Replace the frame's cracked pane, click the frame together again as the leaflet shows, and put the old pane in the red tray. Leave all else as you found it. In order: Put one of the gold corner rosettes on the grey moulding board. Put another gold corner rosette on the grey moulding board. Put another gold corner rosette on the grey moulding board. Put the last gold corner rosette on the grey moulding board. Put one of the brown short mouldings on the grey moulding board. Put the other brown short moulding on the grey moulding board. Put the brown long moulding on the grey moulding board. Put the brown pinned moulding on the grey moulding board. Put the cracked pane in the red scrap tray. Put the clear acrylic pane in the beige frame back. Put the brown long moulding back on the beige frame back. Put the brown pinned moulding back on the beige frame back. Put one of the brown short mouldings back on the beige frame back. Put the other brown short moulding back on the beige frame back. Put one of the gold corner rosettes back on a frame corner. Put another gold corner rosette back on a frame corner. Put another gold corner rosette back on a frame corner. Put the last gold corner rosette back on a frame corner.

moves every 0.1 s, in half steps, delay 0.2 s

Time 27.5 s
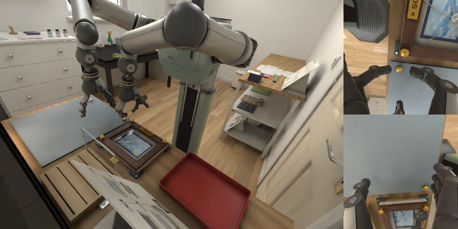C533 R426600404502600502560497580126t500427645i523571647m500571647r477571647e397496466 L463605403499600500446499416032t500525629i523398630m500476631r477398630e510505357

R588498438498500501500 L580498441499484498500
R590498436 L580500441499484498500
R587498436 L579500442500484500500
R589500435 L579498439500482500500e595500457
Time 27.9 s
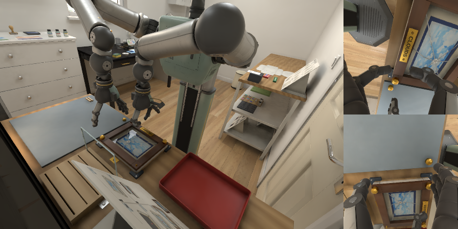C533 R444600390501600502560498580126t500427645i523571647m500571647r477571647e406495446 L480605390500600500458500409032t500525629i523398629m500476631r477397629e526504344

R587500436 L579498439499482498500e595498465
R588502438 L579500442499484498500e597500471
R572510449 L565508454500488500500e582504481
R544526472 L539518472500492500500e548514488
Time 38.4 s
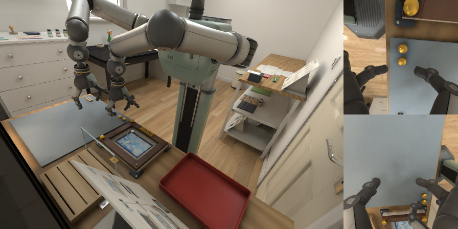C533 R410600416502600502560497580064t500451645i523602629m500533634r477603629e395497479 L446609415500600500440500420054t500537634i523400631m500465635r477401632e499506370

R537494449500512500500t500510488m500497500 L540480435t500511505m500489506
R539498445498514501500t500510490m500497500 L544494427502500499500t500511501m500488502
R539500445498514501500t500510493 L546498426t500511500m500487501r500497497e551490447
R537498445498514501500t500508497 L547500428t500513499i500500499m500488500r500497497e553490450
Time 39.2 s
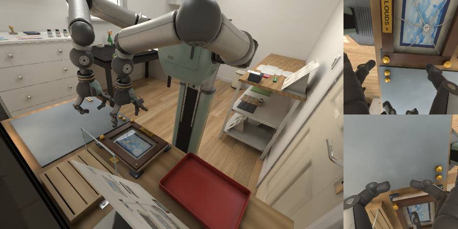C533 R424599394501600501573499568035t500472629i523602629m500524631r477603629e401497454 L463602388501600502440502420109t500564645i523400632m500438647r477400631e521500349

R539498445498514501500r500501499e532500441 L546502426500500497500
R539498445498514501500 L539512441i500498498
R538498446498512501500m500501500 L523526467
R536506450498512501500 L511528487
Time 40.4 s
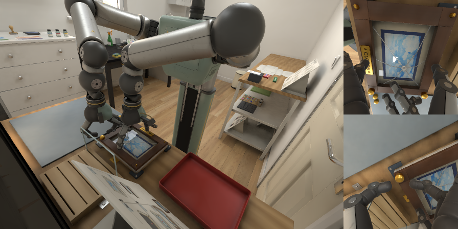C533 R441607369500600500586500551031t500475629i523603629m500523631r477603629e414504430 L474607369502600502440503420126t500573645i523401632m500429647r477400631e533503340

R500504500t500503500m500497500 L501502502
R498514501t500507500m500493500 L500508500
R500518503t500510500m500490500 L502510499
R501514502t500511500m500489500 L501510502
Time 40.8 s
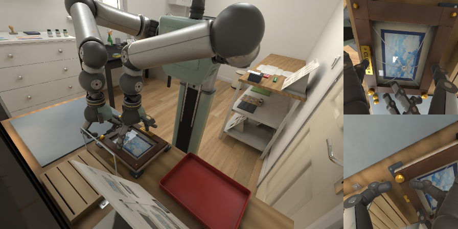C533 R441609369500600500586500551027t500477629i523603629m500521631r477603629e414505429 L474608369502600502440503420126t500573645i523401632m500429647r477400631e533503340

R501508502m500495500 L501510502
R501502502t500501500m500499500 L501508502
Rt500498499i500497502m500495497r500498502 L501510502m500501500
Rt500497498i500496503r500496504 L501514502t500499500
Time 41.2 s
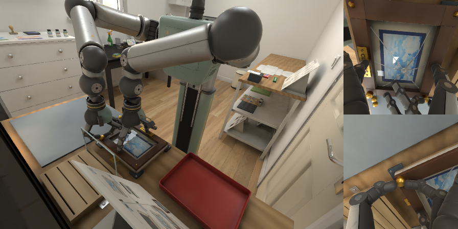C533 R441611369500600500586500551012t500484629i523603629m500514631r477603629e414506429 L474609369502600502440503420126t500573645i523401632m500428646r477400631e533504340

Rt500501498i500495504m500493497r500495504 L501516502
Rm500495498r500497502 L504518502m500502501
Ri500497503 L504520502m500503501
Rr500498501
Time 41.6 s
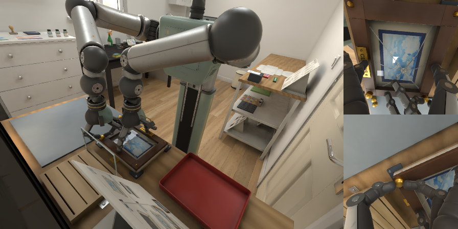C533 R441611369500600500586500551012t500482628i523599632m500512630r477598633e414506429 L474610369502600502440503420126t500573645i523401632m500427646r477400631e533505340

Rt500503499i500497502m500494498r500497502 Lm500504502
Rt500504499i500497502m500493498r500497503
Rm500492497
Rt500505498i500498502m500491496r500497502 Lm500505503
Rt500506497i500497502 Lt500498501
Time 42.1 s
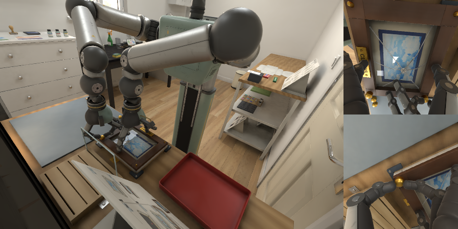C533 R441611369500600500586500551012t500482628i523595635m500512630r477596634e414506429 L474610369502600502440503420126t500573645i523401632m500427646r477400631e533505340

Rm500490495r500498501 Lm500506503
Rt500507497m500489494r500498502
Ri500498501m500488494r500497502
hold
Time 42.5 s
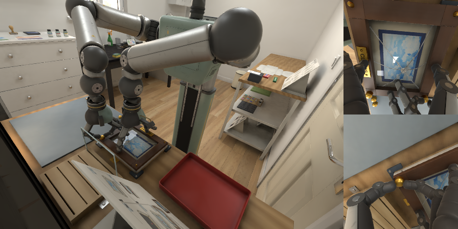C533 R441611369500600500586500551012t500483628i523592637m500512630r477593637e414506429 L474610369502600502440503420126t500573645i523401632m500427646r477400631e533505340

Rt500508496i500497502m500486493 Lm500507502
Ri500497502m500486492r500498501
hold
R500500500t500509495i500496503m500484491r500497502 Lm500508503
R500496500 Lt500497501
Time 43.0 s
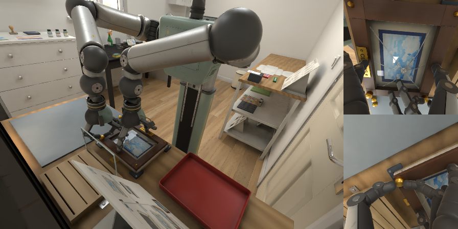C533 R441611369500600500586500551012t500483629i523590638m500512631r477589639e414506429 L474610369502600502440503420126t500573645i523401632m500427646r477400631e533505340

R500492500t500511494i500495503m500482489r500496502
R500488500t500512493m500481488r500496502 Lm500509503
R500486500t500513493i500495503m500480487r500495502
R500484500i500494503r500495503
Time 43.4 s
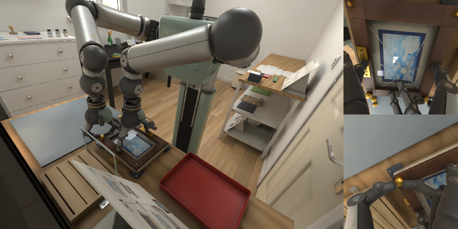C533 R441610369500600500586500551011t500483629i523587641m500511631r477585641e414506429 L474610369502600502440503420126t500573645i523401632m500427646r477400631e533505340

R498488501t500512494i500494503m500482489r500495503 Lm500510503
R498490501t500511494m500484490
R500490500t500510495i500496502m500485491r500497501
R500490500t500509495m500486492r500498501 Lt500496502m500510504
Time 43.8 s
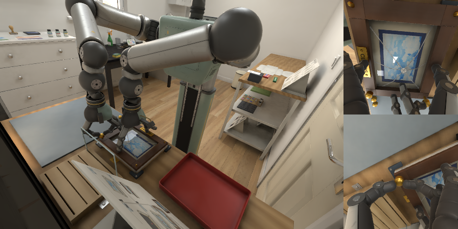C533 R441608369500600500586500551011t500483630i523581643m500511631r477580644e414504430 L474610369502600502440503420126t500573644i523401632m500428646r477400631e533505340

R500492500m500487492 Lm500511504
Rt500508495
Ri500499500m500488493
hold
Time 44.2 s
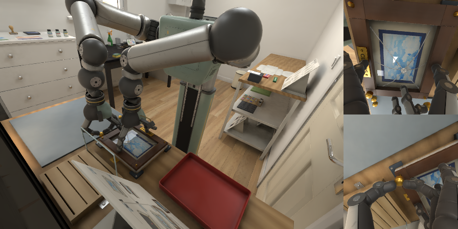C533 R441606369500600500586500551011t500483630i523579645m500511631r477578645e414503430 L474610369502600502440503420126t500573645i523401632m500428646r477400631e533505340

Rt500508496 Lm500512504
Lt500495502
hold
R500502500
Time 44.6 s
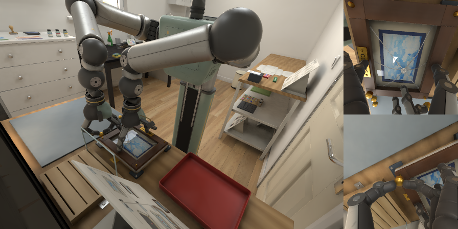C533 R441606369500600500586500551011t500483630i523578645m500511632r477578645e414503430 L474610369502600502440503420126t500573645i523401632m500428646r477400631e533505340

Lm500513504
hold
hold
R500486517500498500500e495484513
R498474536500492500500 Lm500514504
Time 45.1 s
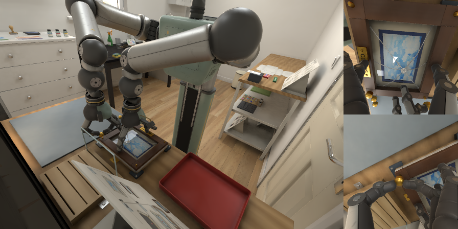C533 R441606369500600500586500551011t500483630i523578645m500511632r477578645e414503430 L474610369502600502440503420126t500573645i523401632m500428646r477400631e533505340

R496480564500486500500
R496492588500482500500
R496500601502478499500 Lt500494501m500514504
R496500601502478499500 Lm500515504
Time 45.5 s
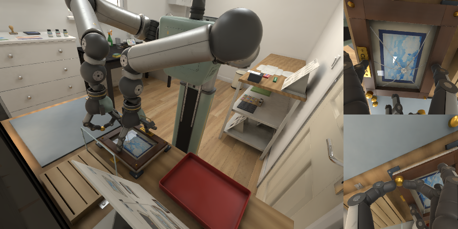C533 R440603379500600500582500557011t500483630i523578645m500511632r477578645e408499440 L474610369502600503440503420126t500573645i523401632m500428646r477400631e533505340

R496500601502478499500e465492571
R497500600500478500500e469490574
R497500600500478500500
R498504594502480499500 Lt500493503
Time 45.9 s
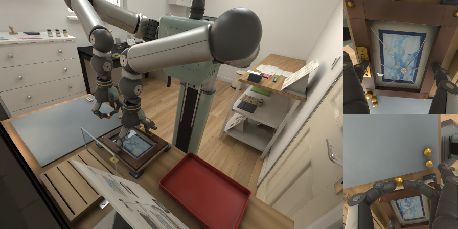C533 R439603401500600499571500570011t500483630i523578645m500511632r477578645e400497456 L474610369502600503440503420126t500574644i523401632m500428646r477400631e533505340

R498528573502484499500 Lm500516505
R498550546503490500500
R501556522503494500500 Lt500492503
R502550506
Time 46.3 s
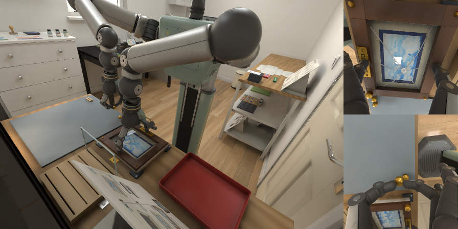C533 R439607419500600499561501579011t500483630i523578645m500511632r477578645e395501466 L474610369502600503440503420126t500574644i523401632m500428646r477400631e533505340

R502534499e493538493 Li500496496m500517504
R502520499e491532501
Lt500492503i500497497
Lm500518505
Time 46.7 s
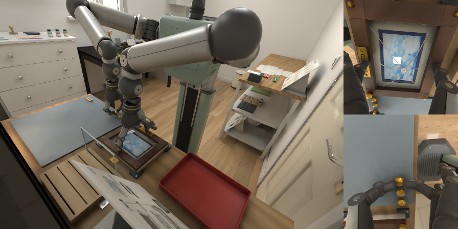C533 R439616420500600500560500580011t500483630i523578645m500511632r477578645e394507465 L474610369502600502440503420126t500573645i523400632m500428646r477400631e533505340

hold
Li500497498
Lm500518505
R502502499 Lt500491503i500496496
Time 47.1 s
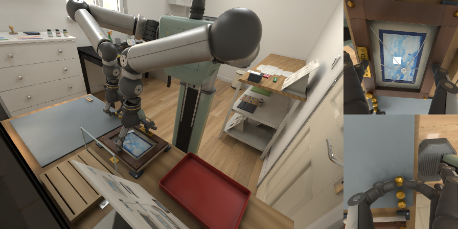C533 R439617420500600500560500580011t500483630i523578645m500511632r477578645e394509465 L474610369502600502440503420126t500573645i523401632m500428646r477399631e533505340

Li500498498m500519505
R500502500
hold
hold
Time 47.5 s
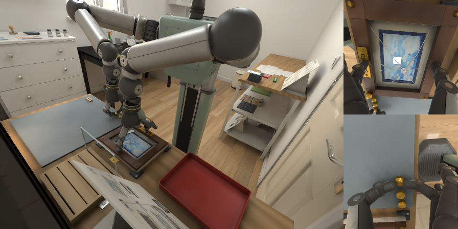C533 R439617420500600500560500580011t500483630i523578645m500511632r477578645e394510465 L474610369502600502440503420126t500573645i523398629m500428646r477399631e533505340

R502504499t500504498m500493497 Lm500520506
Rt500501500m500499500
R500506500t500499500m500501500
Lt500490503
Rt500498500m500501500 Lm500521505
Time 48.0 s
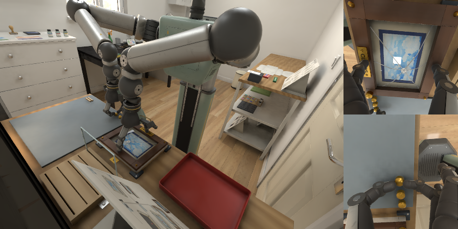C533 R439617420500600500560500580011t500483630i523578645m500512632r477578645e394510465 L474610369502600503440503420126t500573645i523397629m500428646r477399631e533505340

Rt500497501m500502501
Rt500493501i500502499m500506501r500502499
R503496500t500490501i500512494m500512500r500513493
R502484499t500491499i500517491m500512499r500516491 Lt500490504
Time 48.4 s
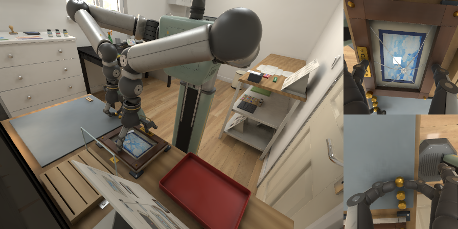C533 R439618420500600500560500580014t500481629i523578645m500513631r477578645e394510465 L474610369502600503440503420126t500573645i523397629m500428647r477399631e533505340

R502472499t500496500i500514492m500507499r500516490 Lm500522505
R502452499500502500500t500500499i500513491m500502499r500513491
R508438494500504500500i500510492r500510492
R530448476500512500500
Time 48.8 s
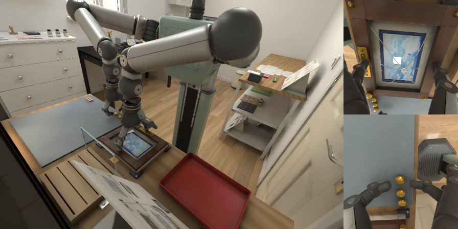C533 R439615420500600500560500580033t500473629i523592638m500524631r477592638e394508466 L474609369502600502440503420126t500573645i523397629m500428647r477399631e533505340

R555468456500524500500t500501500r500503497e529474430 Lt500489503
R570486443500530500500i500502498r500504496e537482407
R573496441500532500500r500503498
R575500440500534500500 Lm500522505
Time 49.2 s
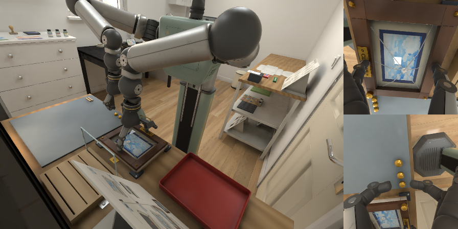C533 R447604414500600499570500572032t500474629i523601630m500524631r477599632e399501455 L474609369502600502440503420126t500573645i523397629m500429647r477399631e533505340

R571502445500532500500r500503497
R551514461500522500500r500502498 Lm500523505
R527522479500512500500 Lt500490503
R510518493 Lt500491502
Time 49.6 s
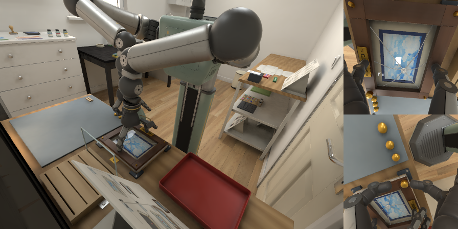C533 R462604402500600500584500554032t500475629i523602629m500524631r477602630e408502437 L474609369502600502440503420126t500573645i523397629m500428646r477399631e533505340

hold
hold
hold
R500510500t500502500m500498500
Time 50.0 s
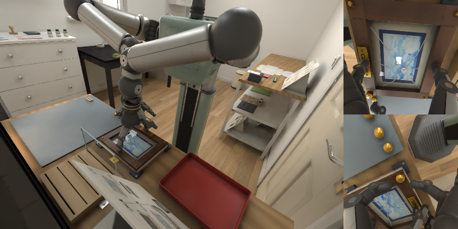C533 R464607400500600500586500551032t500475629i523602629m500524631r477602629e409504435 L474609369502600503440503420126t500573645i523397629m500428646r477399631e533505340

R500520500t500505500m500495500
R500522500t500508500m500492500 Lm500523504
R500514500t500511500m500489500e500504497 Lt500490503
Rt500510500m500495500
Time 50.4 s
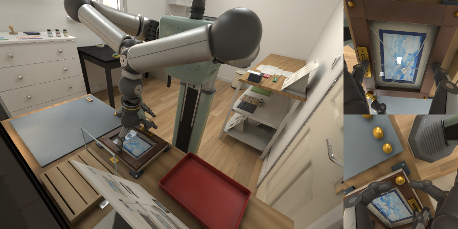C533 R464609400500600500586500551029t500476629i523602629m500522630r477602629e409506435 L474610369502600503440504420126t500573644i523397629m500429647r477399630e533505340

Rm500495500 Lm500524505
Rt500498499m500496498 Lt500490504
Rt500503495i500496504m500486492r500495504
Rt500508492i500494505m500479486r500494505 Lm500524506
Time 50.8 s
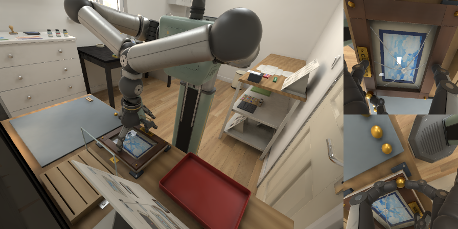C533 R464611400500600500586500551013t500485630i523602629m500515631r477602629e409506434 L474610369502600503440503420126t500573644i523397629m500428646r477399630e533505340

Rt500512491i500494505m500479485r500494505
Rt500515491i500494505m500477485r500494505
Ri500494505r500494505
Ri500493505r500493505
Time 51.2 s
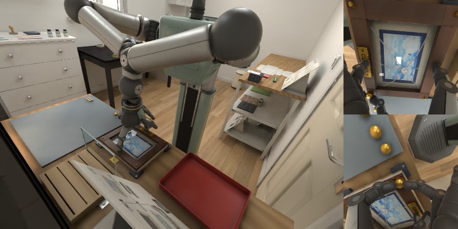C533 R464611400500600500586500551012t500483628i523597634m500512630r477598633e410506434 L474610369502600503440503420126t500573645i523397629m500429646r477399630e533505340

Rr500493504 Lm500524506
Rt500514491r500494504
Rt500513492i500495503m500478486r500493504
Ri500494503r500493504
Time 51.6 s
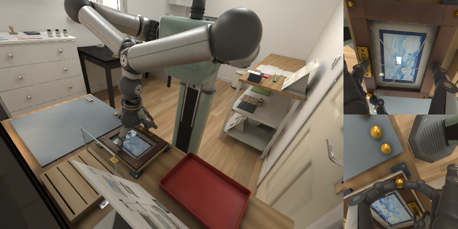C533 R464611400500600500586500551011t500483629i523590639m500512630r477589640e410506434 L474609369502600503440503420126t500573645i523397629m500429646r477399630e533505340

R499498498m500479486r500495502
R499494498t500512492i500496502m500479487r500496502
R500490500i500495502r500497501
R500488500t500511492i500495502m500480487r500496502
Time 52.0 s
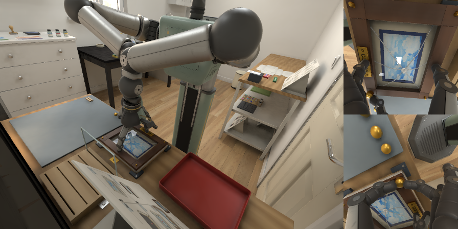C533 R464611400500600500586500551011t500483629i523584642m500512630r477582643e410506434 L474609369502600503440503420126t500573645i523397629m500429647r477399630e533505340

R500486500t500510494m500481488
R500490500i500497501m500482489
R502490499t500509494m500483489 Lt500491503
R502490499
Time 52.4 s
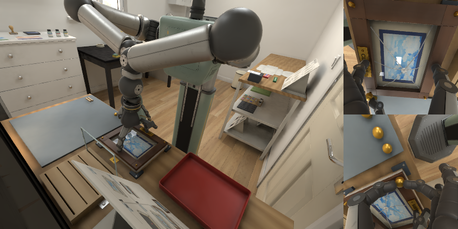C533 R464609400500600500586500551011t500483629i523579644m500512631r477578645e409504435 L474609369502600503440503420126t500573645i523397629m500429647r477398630e533505340

R502490499t500509495m500484490 Lm500525505
R501490502
hold
R500498500
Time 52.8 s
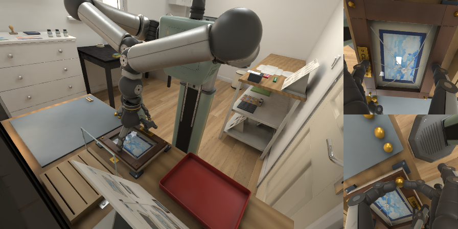C533 R464607400500600500586500551011t500483629i523578645m500512631r477578645e410503435 L474609369502600503440503420126t500573645i523397629m500429647r477398630e533505340

hold
hold
R487486509500496500500 L504504502t500493503m500523506
R472476522500490500500 L506484501t500494503m500522506
R448480541499482498500 L505458497m500518505e516468501
